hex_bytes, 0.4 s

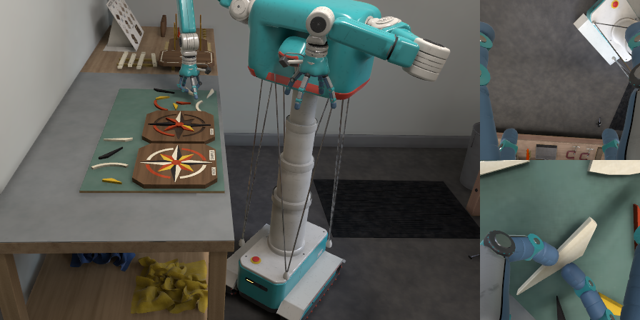R -176 760 1881, 1 100 -4, -92 0 -39, 9, tips 0 -11 111, 89 0 115, 0 11 111, -86 0 116. L 225 501 1238, 0 100 0, -82 0 57, 126, tips 0 73 123, 73 0 123, 0 -73 123, -73 0 123. Base. Camera 793, 3 50 87, 100 -5 0

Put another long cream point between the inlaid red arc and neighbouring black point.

A2698873782A8165A7FFF800800800800800800800800800800800800800800800800800800000800800800800800800800800800800800800800800800
